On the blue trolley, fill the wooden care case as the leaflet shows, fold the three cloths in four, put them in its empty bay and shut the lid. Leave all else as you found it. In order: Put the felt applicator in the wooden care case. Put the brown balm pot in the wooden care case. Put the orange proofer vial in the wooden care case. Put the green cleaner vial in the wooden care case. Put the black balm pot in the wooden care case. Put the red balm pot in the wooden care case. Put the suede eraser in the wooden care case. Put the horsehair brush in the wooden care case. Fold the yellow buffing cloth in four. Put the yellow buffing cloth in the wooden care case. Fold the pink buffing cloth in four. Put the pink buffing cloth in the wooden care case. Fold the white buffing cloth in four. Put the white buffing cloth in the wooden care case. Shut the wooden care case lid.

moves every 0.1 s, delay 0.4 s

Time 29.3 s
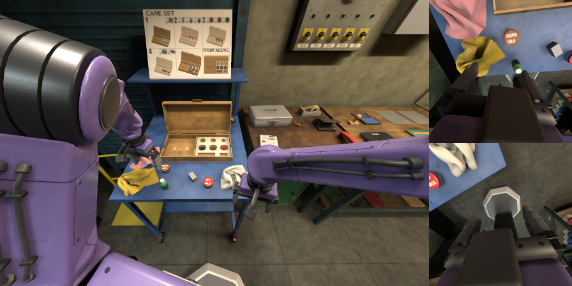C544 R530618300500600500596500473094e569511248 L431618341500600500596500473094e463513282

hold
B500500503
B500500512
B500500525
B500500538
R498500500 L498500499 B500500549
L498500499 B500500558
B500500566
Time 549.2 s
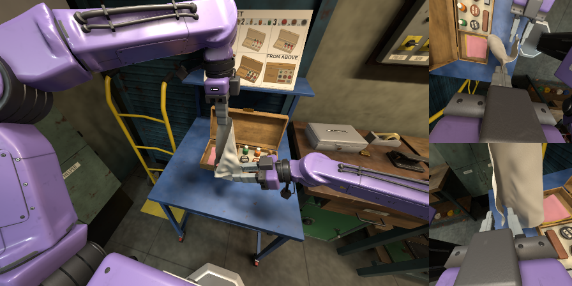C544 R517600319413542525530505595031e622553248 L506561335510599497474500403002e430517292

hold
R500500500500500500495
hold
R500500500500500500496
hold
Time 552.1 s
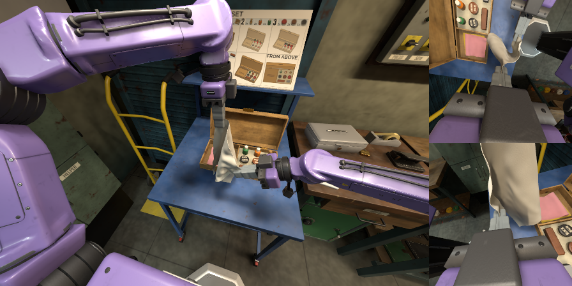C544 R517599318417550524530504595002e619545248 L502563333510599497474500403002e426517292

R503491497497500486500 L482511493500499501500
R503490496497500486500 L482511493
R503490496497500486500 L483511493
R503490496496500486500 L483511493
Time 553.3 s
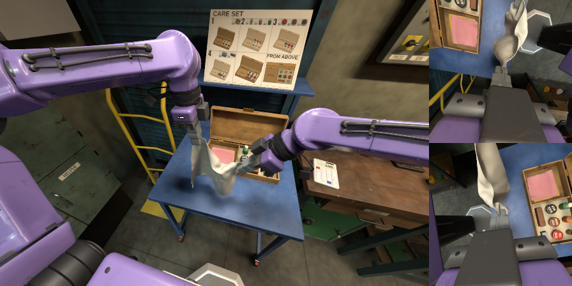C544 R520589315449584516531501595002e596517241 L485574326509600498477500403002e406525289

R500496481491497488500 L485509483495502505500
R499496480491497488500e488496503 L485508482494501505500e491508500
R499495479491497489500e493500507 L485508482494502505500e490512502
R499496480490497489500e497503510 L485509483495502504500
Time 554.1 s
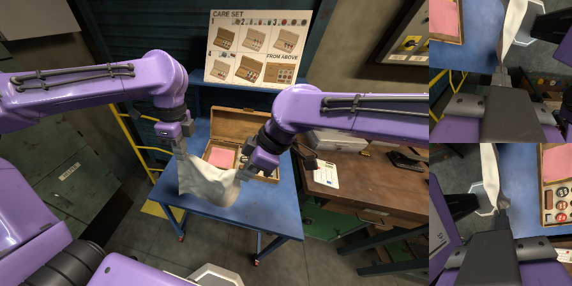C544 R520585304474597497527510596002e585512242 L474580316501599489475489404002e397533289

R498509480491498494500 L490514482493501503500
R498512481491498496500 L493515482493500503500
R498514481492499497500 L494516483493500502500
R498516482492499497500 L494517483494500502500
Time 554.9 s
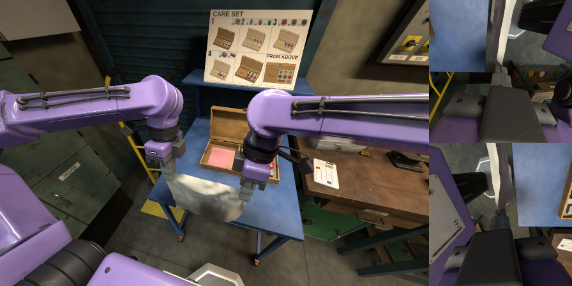C544 R519590291491597476525525593002e579512246 L467589305493597476475475407002e392539289

R500525498499500500500 L500526499
R500524500499500500500 L500524499
R500521500 L500521500499500500500
R500516500 L500515500
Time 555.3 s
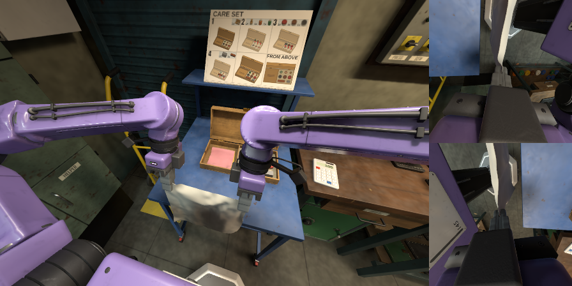C544 R518597288492595471525530592002e579513249 L466597302492595471475470408002e391542291

R500510499 L500510500
hold
hold
R500500500
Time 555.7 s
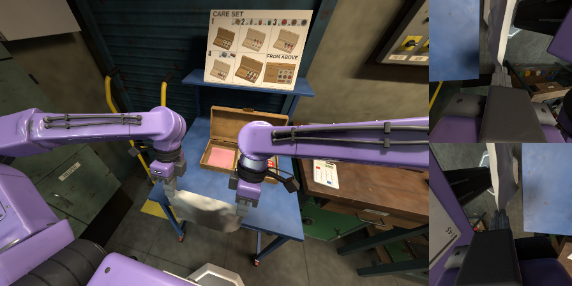C544 R518604288492595470525531592002e578515253 L466604302492595470475469408002e391544293

hold
hold
hold
hold
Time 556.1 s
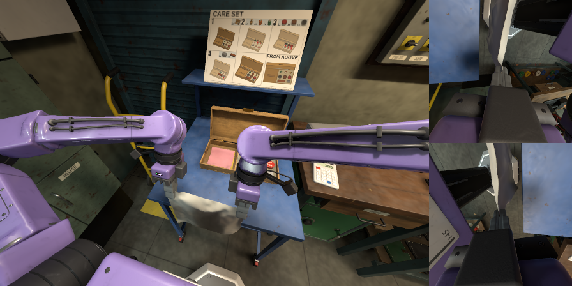C544 R518606287492595470525531592002e577515253 L466605302492595470475469408002e391545293

hold
hold
hold
R500503500 L500503500
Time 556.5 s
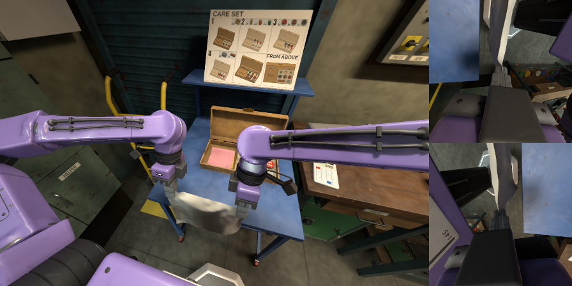C544 R518606288492595470525531592002e577515253 L466605302492595470475469408002e391545293

R500507500499500500500 L500507500
R501514500 L500514500499500500500e500508505
R501521500498500501500 L500520500e501511507
R501528500498500501500 L500526500498500500500
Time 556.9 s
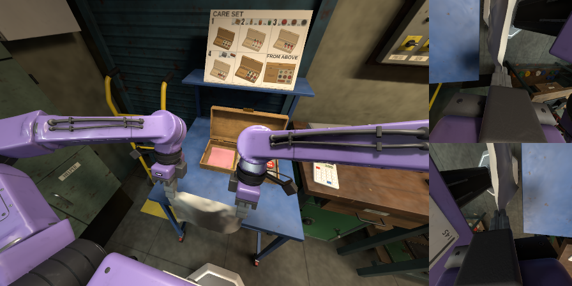C544 R518606288492595470525531592002e577515253 L466606302492595470475469408002e391545293

R501533501498500501500 L499531501498500501500
R501535500498500501500 L499534501497500501500
R501536500498500501500 L499535501
R501536500498500500500 L500535501498500500500
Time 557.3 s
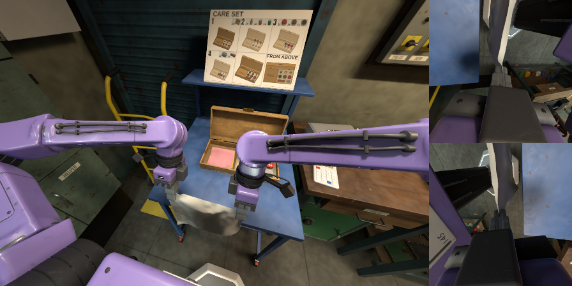C544 R518612288491595469524533591002e577517257 L466611302492595469475468409002e391547295

R501536501498500500500 L500534501498500500500
R502533504497500500500 L501531504498500500500
R502528507497500501500 L501527507497500501500e509511513
R503521512497500501500 L503521513497500501500
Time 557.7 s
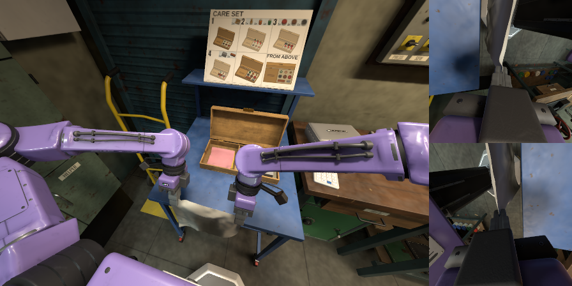C544 R519624288491594466524535590002e575522264 L466623302491594466476465410002e393551299

R505515515497500501500 L505516517497500501500
R505511518497500501500 L506513520497500501500
R506508520497501501500 L506511522497500501500
R506507520497500501500 L506509523497500501500
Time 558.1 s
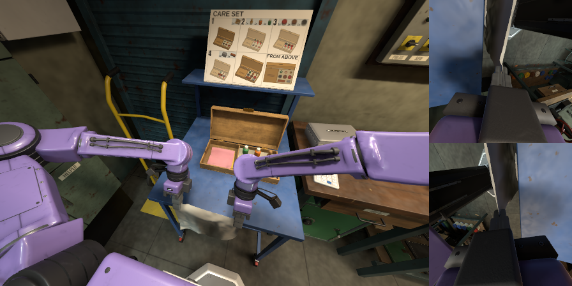C544 R519634290490592463524539589002e574528270 L466633304490592463476461411002e396554303

R506506521497500501500 L506507523
R506504521 L506505522498500500500
R506501522 L506502522
R506500522 L506500522
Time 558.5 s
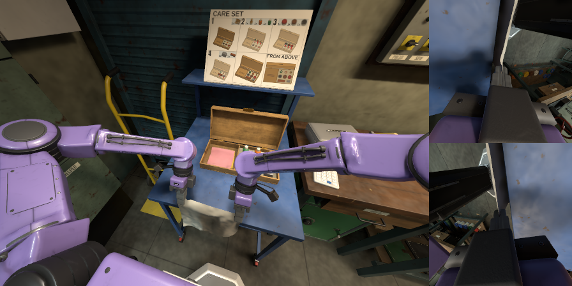C544 R521637296489591459524542588002e574533275 L468637311489591459477458413002e401555308

R506499522 L506499522e512503508
R505500522 L506499522
R506499522 L506500522
R506499522 L506500522
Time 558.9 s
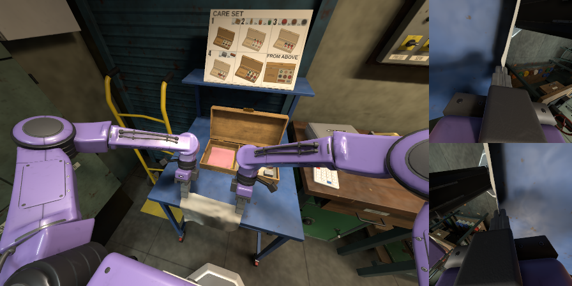C544 R523638304489590458523544587002e574537277 L470638319489590457477456413002e406555311

R506499522 L506499522
R506499522 L506499522
R506500522 L506499522
R506499522 L506499523
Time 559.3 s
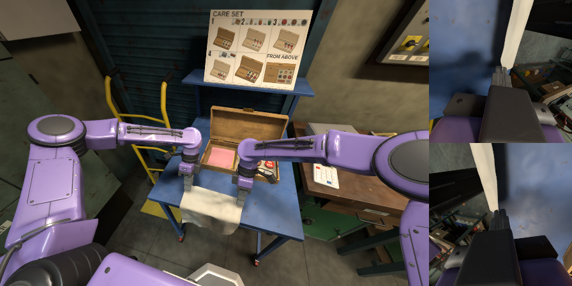C544 R525638311489590458523544587002e573540279 L472638326489590457477456413002e410556313

R506499522 L506498522
R506496521501500500500 L506496521501500500500
R505494521 L506494521e511502504
R505491520502500500500 L506491520502500500500e509501503
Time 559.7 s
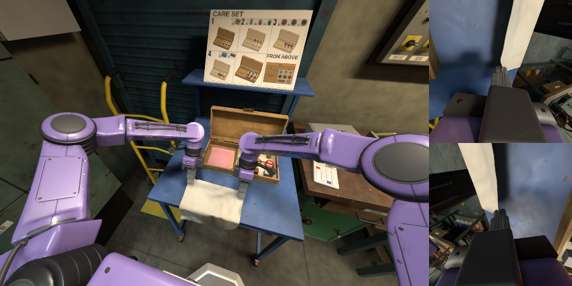C544 R527638319489590458523544587002e572544282 L474638334489590457477456413002e415556316

R505488519 L505488519
R505486519502500499500 L505487518502500499500
R505486518502500499500 L505486518502500499500
R505487518502500499500 L505486518502500499500
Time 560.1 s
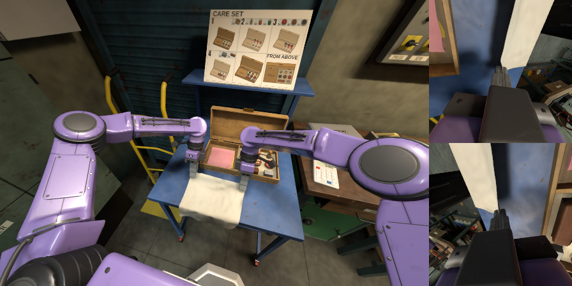C544 R529636326489590458523543587002e570547283 L476636341489590458477457413002e420556317

R505487518502500500500 L505486519502500500500
R505487518502500500500 L505486519502500500500
R505486518502500500500 L505486519503500500500
R505487517502500499500 L505487517
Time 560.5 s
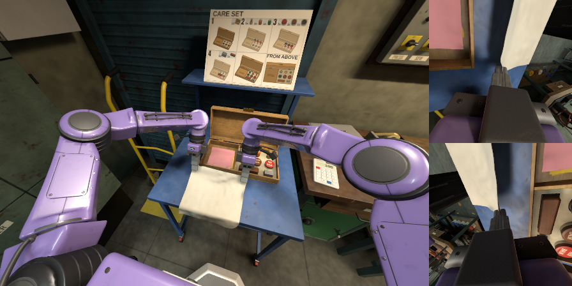C544 R531631332490591461524541588002e569548284 L478631347490591460476459412002e423555318

R504489515 L504489514502500499500
R503492511 L503492511
R502495508501500500500 L502495508
R501497504
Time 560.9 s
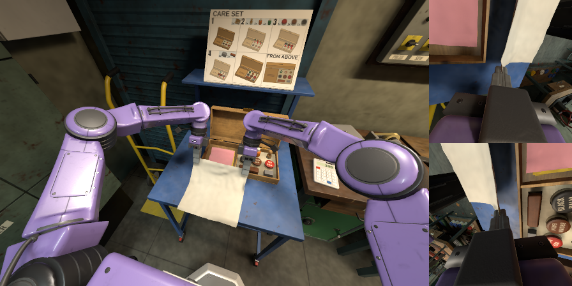C544 R532627338490592463524539589002e567549284 L480627354490592463476461411002e427554318

hold
L500499500
hold
hold
